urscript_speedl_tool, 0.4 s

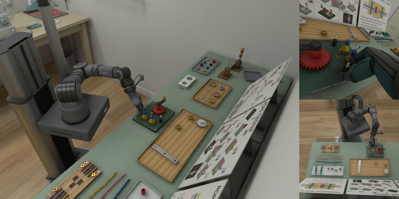R -33 790 850, 41 91 6, 13 0 -99, 9, tips 14 24 105, 14 53 106, 6 38 53. Base. Camera 826, 0 65 76, 100 0 0

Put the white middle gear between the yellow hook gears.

speedl(in_tool([0.000, 0.000, 0.000, 0.00, 0.00, 0.00]), a=5)
rq_move(210)
set_thumb([-0.001, -0.004, 0.000])
set_index([-0.003, 0.003, 0.000])
set_middle([-0.002, -0.002, 0.017])
set_base([0.000, 0.000, 0.000])
